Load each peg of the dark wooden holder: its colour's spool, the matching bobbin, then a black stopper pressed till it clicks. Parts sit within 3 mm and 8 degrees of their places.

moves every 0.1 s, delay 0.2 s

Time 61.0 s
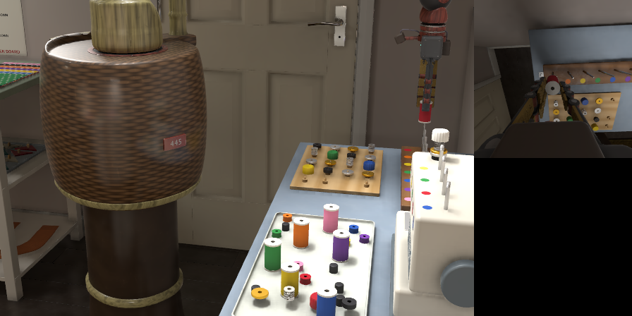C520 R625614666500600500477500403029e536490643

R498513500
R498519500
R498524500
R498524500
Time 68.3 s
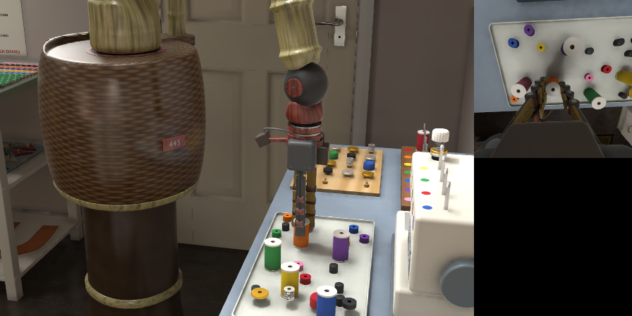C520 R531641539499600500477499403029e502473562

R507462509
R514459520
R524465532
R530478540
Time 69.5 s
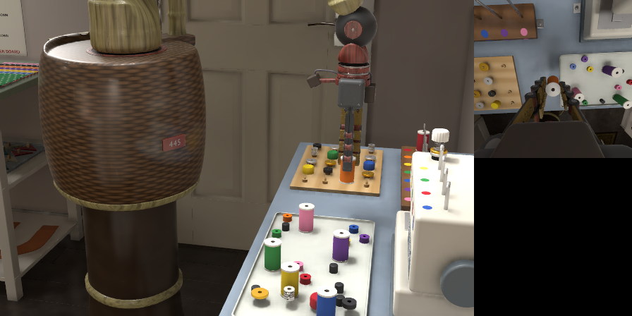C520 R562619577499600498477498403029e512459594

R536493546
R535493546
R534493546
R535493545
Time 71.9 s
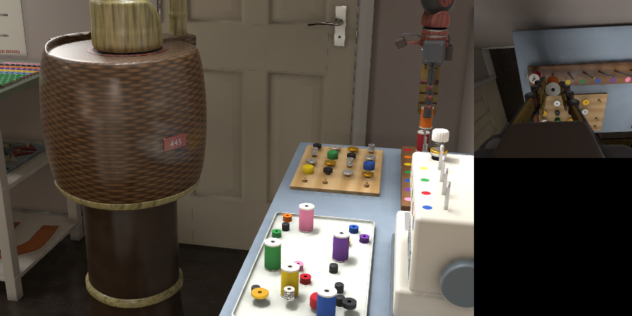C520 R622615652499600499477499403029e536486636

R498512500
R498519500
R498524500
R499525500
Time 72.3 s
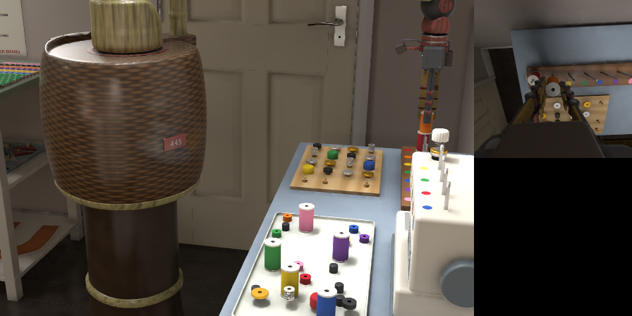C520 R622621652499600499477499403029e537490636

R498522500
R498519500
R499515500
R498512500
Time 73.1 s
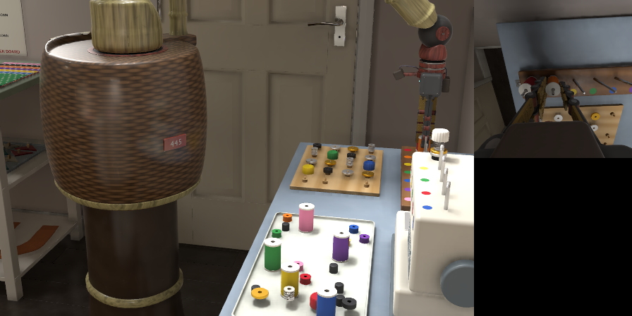C520 R622635652499600499477499403029e540501637

hold
hold
hold
hold
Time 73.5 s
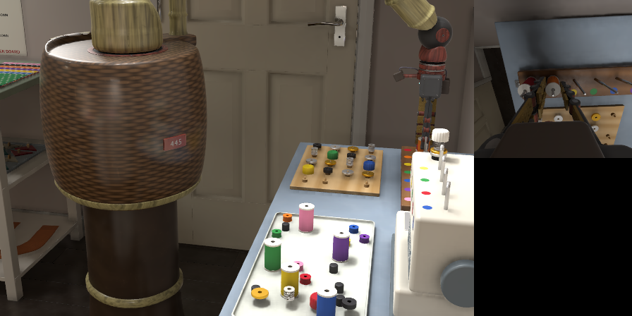C520 R622636652499600499477499403039e540501637

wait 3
R499486500500500500503
R498473499
R496457495500501499500
R490451489500503500500
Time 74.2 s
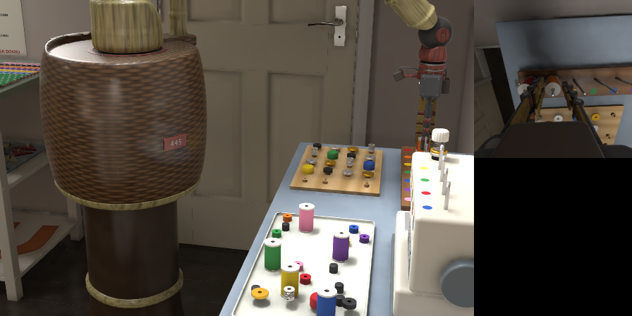C520 R622633652499600499477499403041e539498637

R484454477500505500500
R476466465500506501500
R471484455500507501500
R470495452500507500500
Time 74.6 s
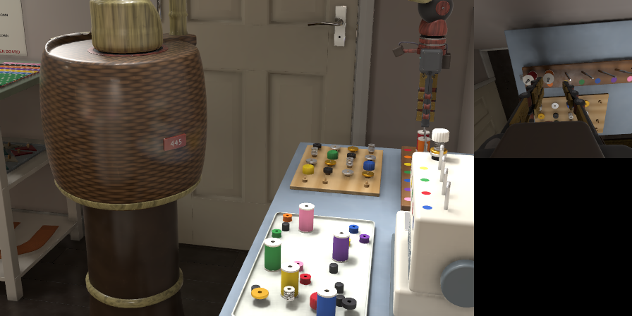C520 R618616645500600499472499404044e533480631

R467503451500507501500
R467503451500507501500
R468503451499507500500
R468503451499507500500
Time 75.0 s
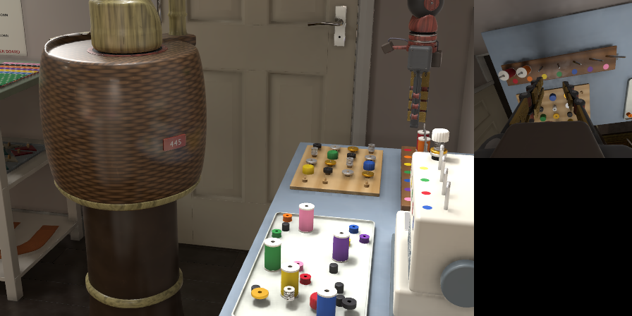C520 R605614626499600500463500407044e528472621

R468503451499506500500
R468503451499506501500
R468503451499507501500
R468503451500507500500
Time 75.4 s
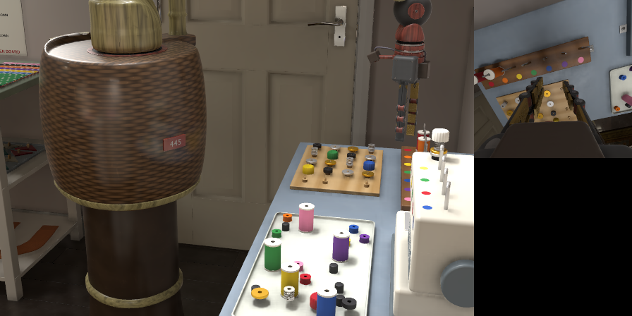C520 R593616606500600500454500411044e523467610

R468503451500507500500
R467503451499506500500
R468503451499506500500
R468503451499507500500
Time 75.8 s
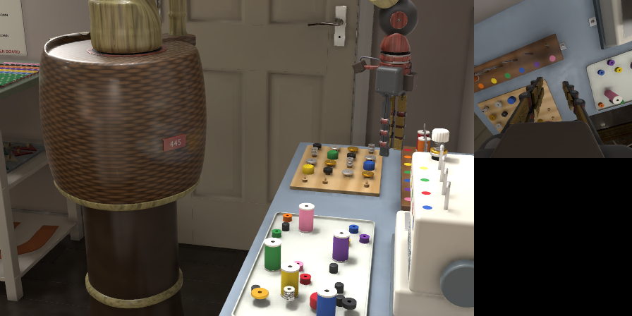C520 R580619586500600500446500416044e518464598

R468503451499507501500
R468503451499507501500
R468503451499507500500
R467503451499507500500
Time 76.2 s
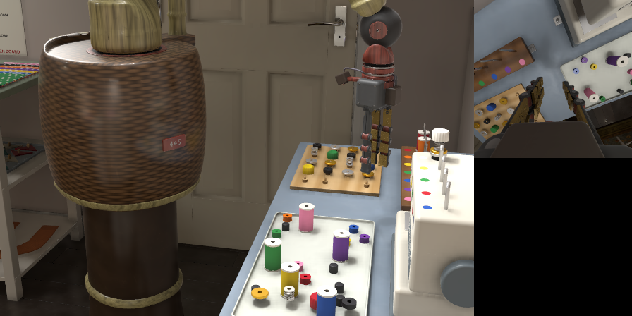C520 R568620566500600500438500421044e513463585

R468503451499506500500
R468503451500506500500
R468504451500507500500
R468503450499507501500
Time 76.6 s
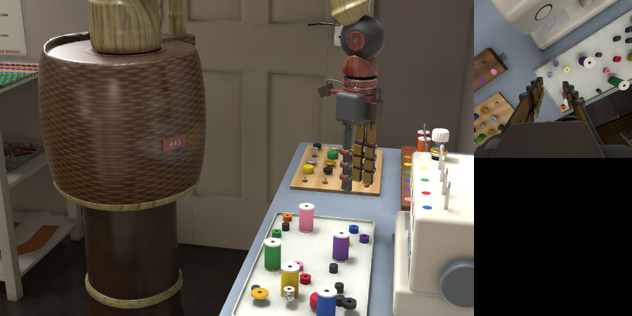C520 R555622546500600500431500427044e506464573

R468503451499507501500
R468502451499506500500
R468503451499507500500
R468503451499507500500
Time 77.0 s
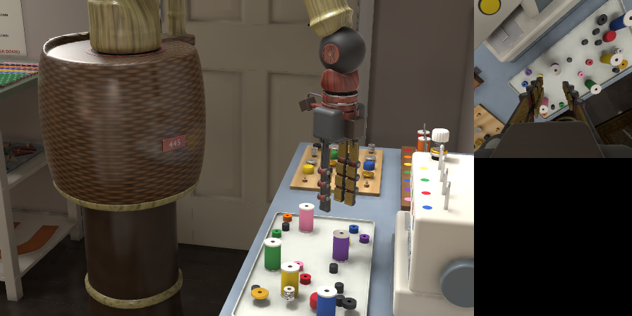C520 R542624526500600501424500435044e499466560

R469504452499507500500
R470504453499506500500
R473505458499506501500
R477505465499506501500
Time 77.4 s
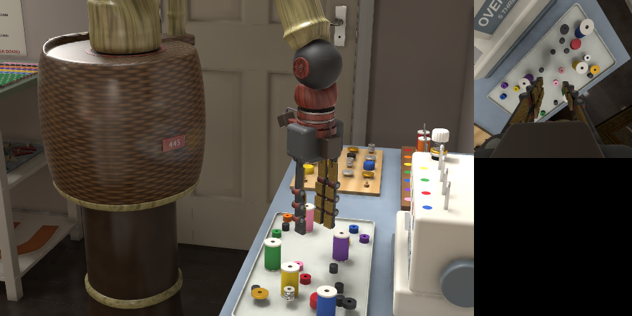C520 R530627506500600500418500442044e491470549

R484508478499504500500
R491509488
hold
hold
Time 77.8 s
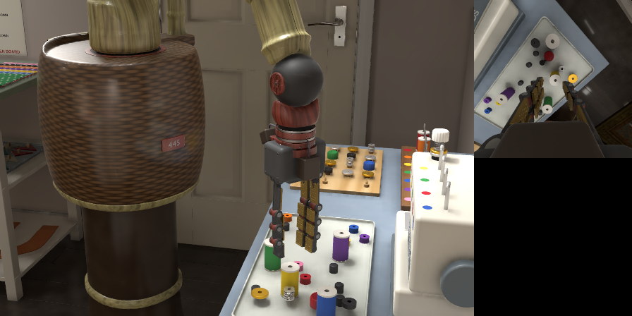C520 R521630494500600500415500448044e487474542

R500498501
hold
hold
hold
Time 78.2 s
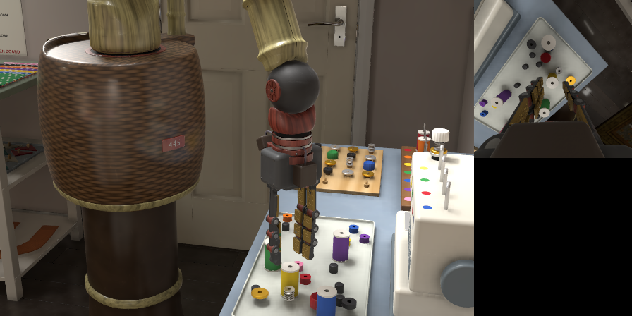C520 R521631493500600500415500448044e487475542

R501499501
hold
hold
hold
R500505500
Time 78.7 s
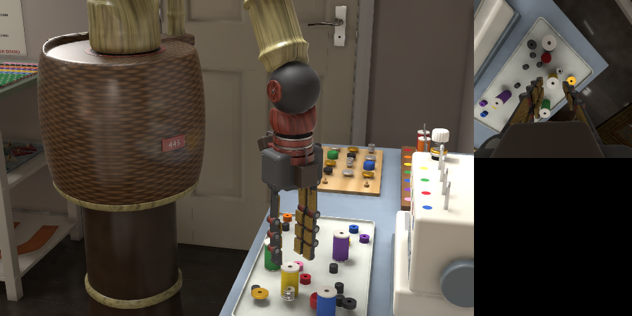C520 R522631493500600500415500448044e487475542

R500512500
R499517501
R499515501
R499512501
R499508501500500500487
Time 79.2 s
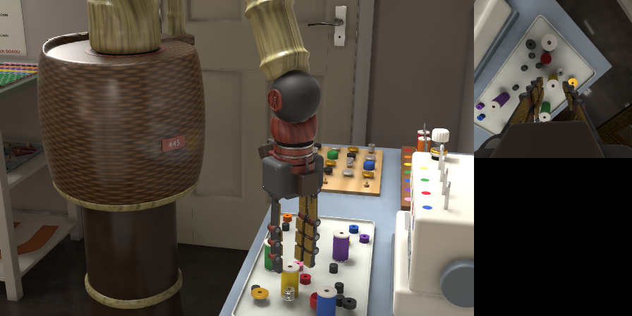C520 R522637493500600500415500448044e489480540

R499505501
hold
hold
R499498501500500500486
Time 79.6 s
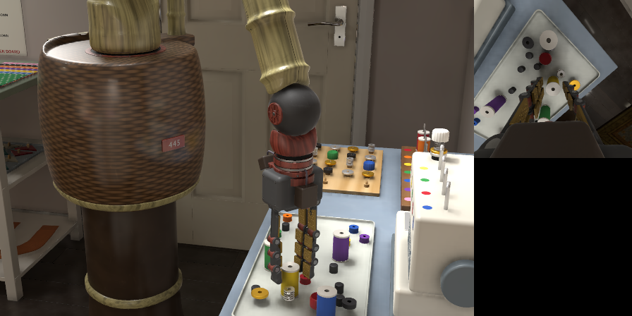C520 R522641493499600500415500448043e489482539

hold
hold
hold
R500487501500500500497
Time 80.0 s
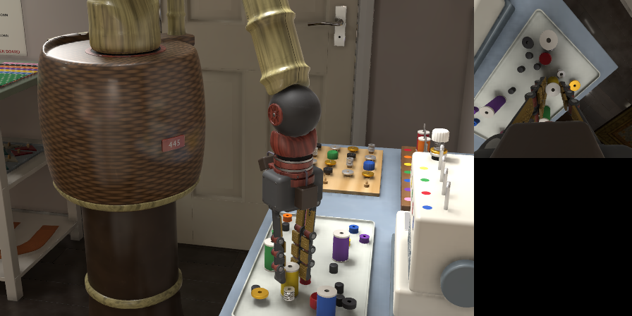C520 R522640493499600500415500448029e489482539

R502475504500499500500
R509463514499497499500
R516462528500494500500
R524467539500493500500
R530477545501493501500
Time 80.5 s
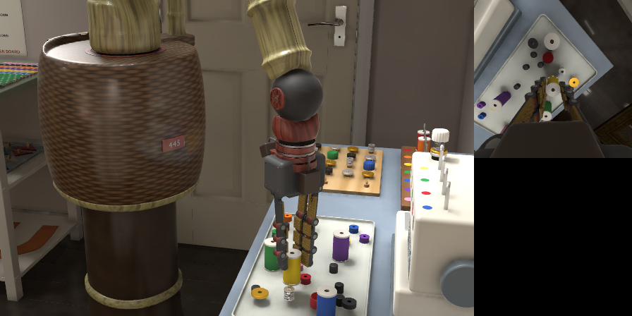C520 R524631497500600499416500445029e489472546

R532487549501493500500
R532491548501492500500
R531493549500492500500
R531493549500493500500
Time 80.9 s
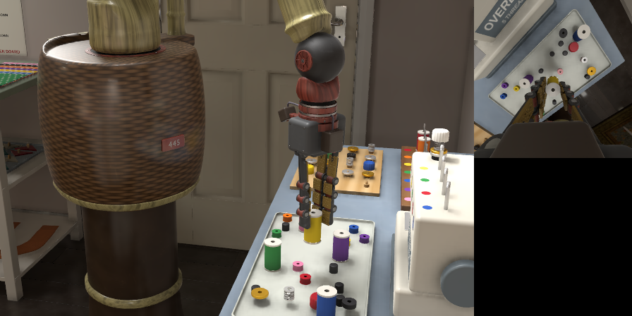C520 R536622515500600499422499437029e496465558

R532494550501493499500
R532494549501493499500
R531494550501492500500
R531494550501492500500
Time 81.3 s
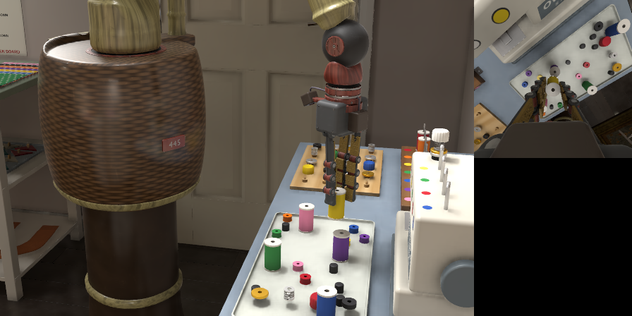C520 R550620535500600499429499429029e504463570

R532494549501493500500
R532494549501493499500
R532494549501493499500
R531494549501493499500
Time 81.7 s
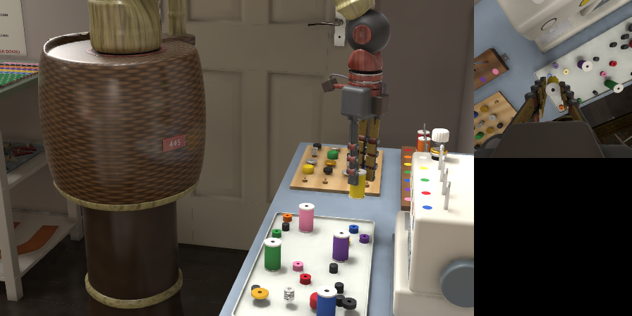C520 R563619555499600499437498422029e511462583

R531493549501493500500
R531493549501492500500
R532494549501492499500
R532494549501493499500
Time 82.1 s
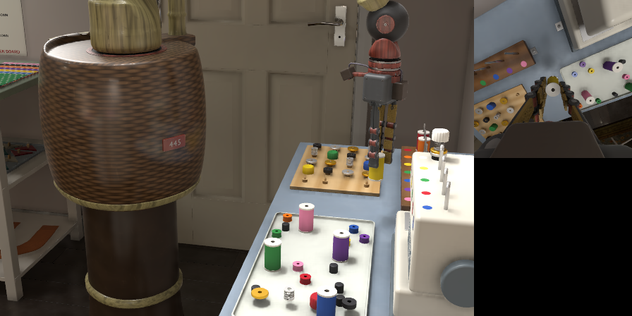C520 R576617575499600499445498416029e517463595

R531494549501493499500
R531493549501493499500
R531493549500493500500
R532493549500492500500
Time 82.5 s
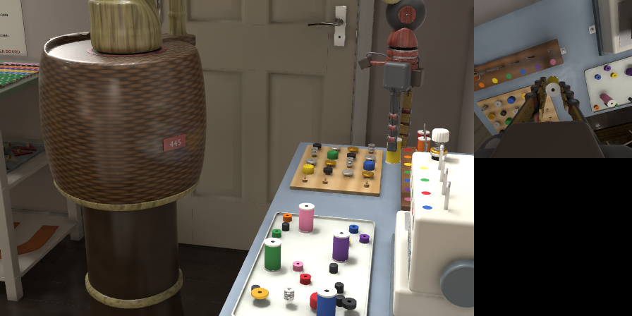C520 R590615595499600499455499411029e523466606

R531494549501492499500
R531494549501493499500
R530493548501493499500
R530494547501493500500
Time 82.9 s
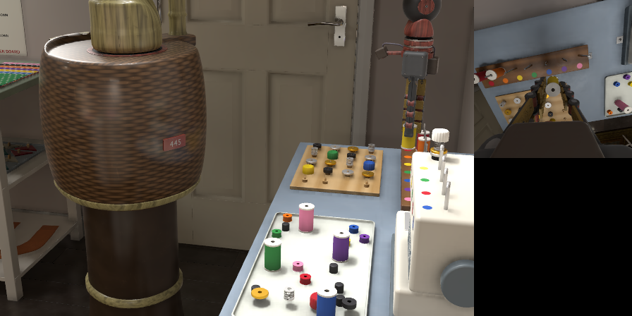C520 R603613615499600499464499407029e528471618

R527496542501493500500
R522499535500493499500
R514503524500495499500
R507506513
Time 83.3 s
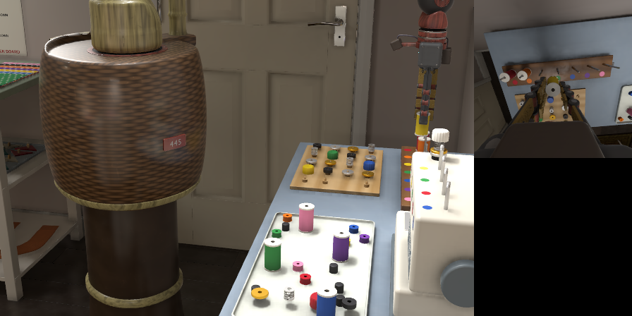C520 R616612633498600499474499404029e533479627

R501504505
R499500501
hold
hold
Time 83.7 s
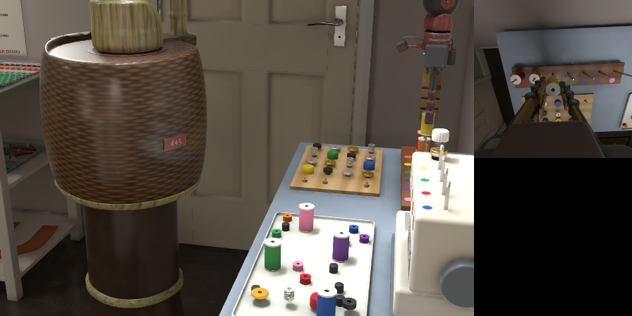C520 R619614638499600499477499403029e535482629

R499498500
hold
R499499499
R498500499
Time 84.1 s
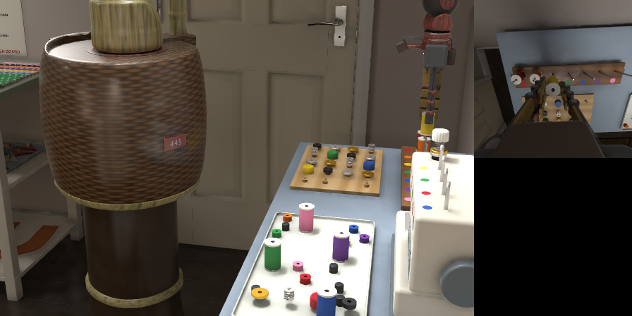C520 R619614638499600499477499403029e535482629

R498502499
R498504500
R499510500
R499516500
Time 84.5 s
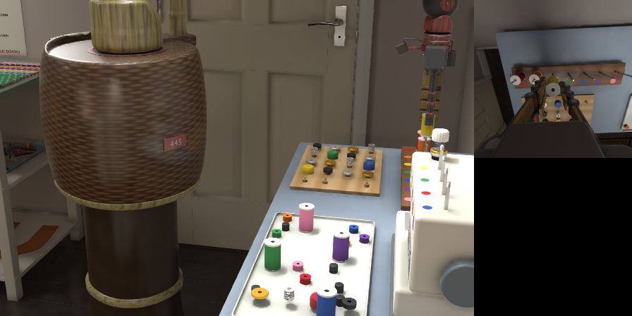C520 R619616638499600499477499403029e535483629

R498522500
R498524500
R498524500
R498521500
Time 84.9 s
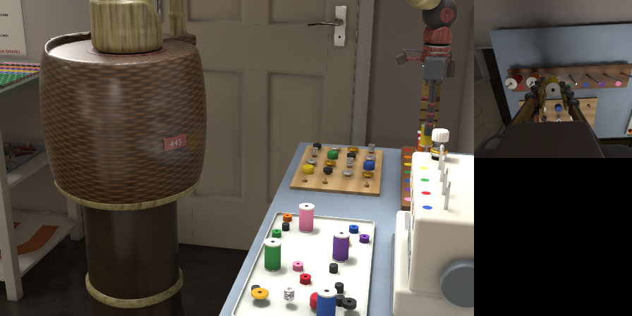C520 R619625638499600499477499403029e537489629

R498517500
R499514500
R499510500
R499507500
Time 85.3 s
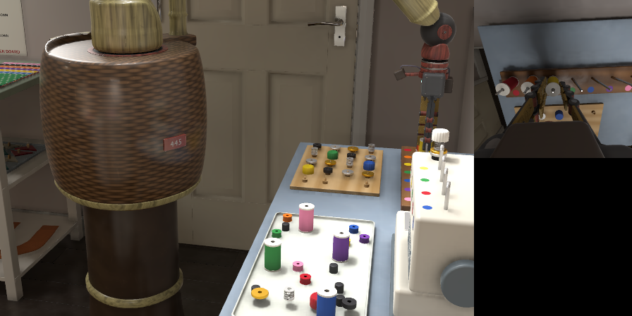C520 R619633638499600499477499403029e539495629

R499503500500500499512
hold
hold
hold
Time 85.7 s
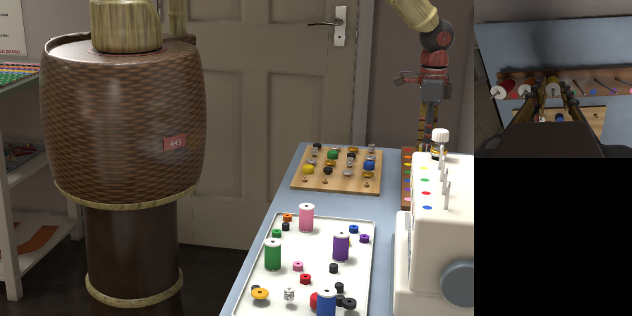C520 R619635638499600499477499403029e539497629

hold
hold
hold
hold
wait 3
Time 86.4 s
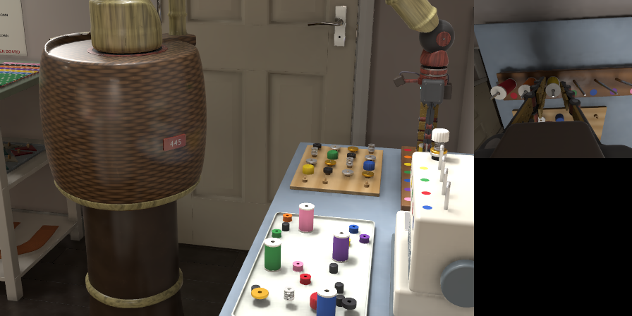C520 R619636638499600499477499403039e539497629

hold
hold
hold
hold
